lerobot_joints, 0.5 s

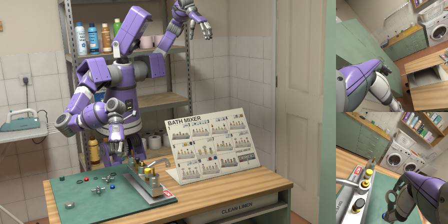R joints 37 49 -22 114 23 -98 63, 464 -339 159, 0 0 -100, 79 -62 0, 21, tips 17 22 107, 17 71 108, 7 45 62, -10 43 56. L joints 16 134 35 95 125 -83 28, 349 279 616, 0 0 -100, -100 0 0, 96, tips 15 12 123, 21 -106 124, 4 -106 125, -13 -107 122. Torso joints 526. Base. Camera 1735 -1105 704, -75 62 -24, 65 76 -7
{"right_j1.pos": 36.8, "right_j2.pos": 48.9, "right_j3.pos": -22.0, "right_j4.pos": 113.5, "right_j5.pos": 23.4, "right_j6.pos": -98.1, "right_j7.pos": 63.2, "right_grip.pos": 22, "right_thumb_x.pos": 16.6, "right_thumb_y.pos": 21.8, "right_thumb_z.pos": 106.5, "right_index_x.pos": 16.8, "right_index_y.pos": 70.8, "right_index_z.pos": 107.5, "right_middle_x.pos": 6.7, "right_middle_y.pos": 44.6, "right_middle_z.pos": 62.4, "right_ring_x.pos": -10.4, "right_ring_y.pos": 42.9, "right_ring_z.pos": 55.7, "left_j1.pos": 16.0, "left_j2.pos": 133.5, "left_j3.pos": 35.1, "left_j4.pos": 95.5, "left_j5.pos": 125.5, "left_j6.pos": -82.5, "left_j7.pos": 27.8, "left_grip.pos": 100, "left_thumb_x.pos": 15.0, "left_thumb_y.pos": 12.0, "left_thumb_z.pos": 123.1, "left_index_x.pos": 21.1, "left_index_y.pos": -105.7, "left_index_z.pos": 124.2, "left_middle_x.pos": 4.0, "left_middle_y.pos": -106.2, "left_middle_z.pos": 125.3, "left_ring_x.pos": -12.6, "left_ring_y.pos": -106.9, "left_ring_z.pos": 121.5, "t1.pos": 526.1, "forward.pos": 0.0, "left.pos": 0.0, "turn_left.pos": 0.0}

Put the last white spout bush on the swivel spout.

{"right_j1.pos": 49.0, "right_j2.pos": 33.7, "right_j3.pos": -31.8, "right_j4.pos": 98.0, "right_j5.pos": 11.9, "right_j6.pos": -101.3, "right_j7.pos": 67.2, "right_grip.pos": 6, "right_thumb_x.pos": 16.6, "right_thumb_y.pos": 25.8, "right_thumb_z.pos": 105.2, "right_index_x.pos": 17.7, "right_index_y.pos": 65.0, "right_index_z.pos": 105.6, "right_middle_x.pos": 6.8, "right_middle_y.pos": 44.6, "right_middle_z.pos": 62.3, "right_ring_x.pos": -10.4, "right_ring_y.pos": 42.0, "right_ring_z.pos": 56.1, "left_j1.pos": 16.0, "left_j2.pos": 133.5, "left_j3.pos": 35.1, "left_j4.pos": 95.5, "left_j5.pos": 125.5, "left_j6.pos": -82.5, "left_j7.pos": 27.9, "left_grip.pos": 100, "left_thumb_x.pos": 15.0, "left_thumb_y.pos": 12.0, "left_thumb_z.pos": 123.1, "left_index_x.pos": 21.1, "left_index_y.pos": -105.7, "left_index_z.pos": 124.2, "left_middle_x.pos": 4.0, "left_middle_y.pos": -106.2, "left_middle_z.pos": 125.3, "left_ring_x.pos": -12.6, "left_ring_y.pos": -106.9, "left_ring_z.pos": 121.5, "t1.pos": 526.1, "forward.pos": 0.0, "left.pos": 0.2, "turn_left.pos": 0.0}
